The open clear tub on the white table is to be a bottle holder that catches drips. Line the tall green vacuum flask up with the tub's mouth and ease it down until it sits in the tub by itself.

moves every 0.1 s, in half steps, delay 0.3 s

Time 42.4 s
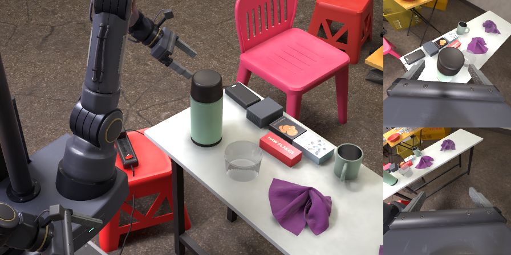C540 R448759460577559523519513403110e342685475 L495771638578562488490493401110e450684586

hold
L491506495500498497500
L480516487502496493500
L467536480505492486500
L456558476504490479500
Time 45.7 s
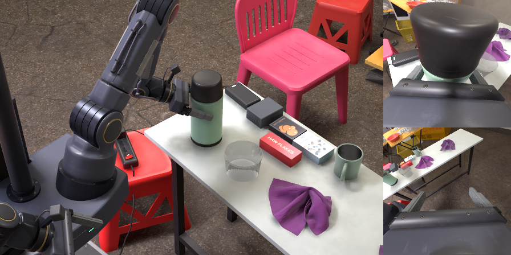C540 R448759460577560523519513403110e342685475 L509806633591541502502500400097e473707615

hold
L500484500
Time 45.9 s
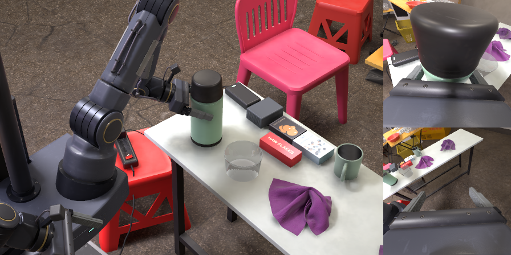C540 R448759460577560523519513403110e342685475 L509806633591541502502500400097e473707615

L500466500
L499440498500500497500
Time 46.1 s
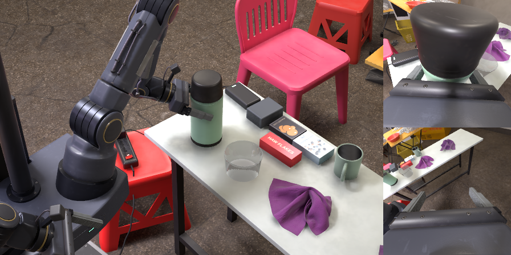C540 R448759460577560523519513403110e342685475 L509806633591541502502500400097e473707615

L496422498
L496418498
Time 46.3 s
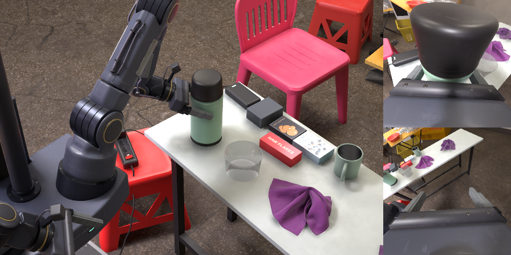C540 R449759460577560523519513403110e342685475 L509803633591542502503500400097e471704613

L499422498
L500442500
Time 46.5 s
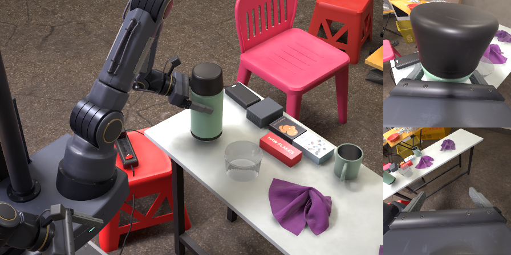C540 R449759460577560523519513403110e342685475 L509797633591542502503499400097e469701610

L498462501
L498480501
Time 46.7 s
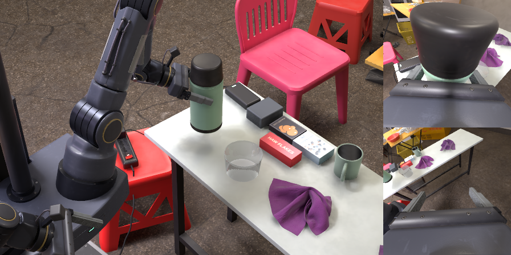C540 R448759460577560523519513403110e342685475 L509789633591542502503499400097e464694603

hold
hold
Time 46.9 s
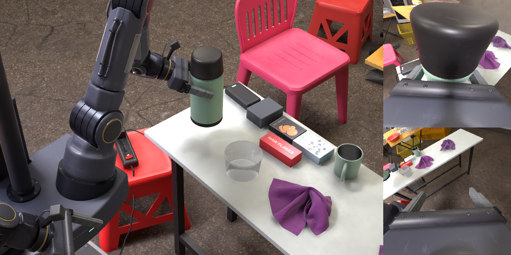C540 R448759460577560523519513403110e342685475 L509784633591541502503500400097e459690598

hold
L506494485502504499500
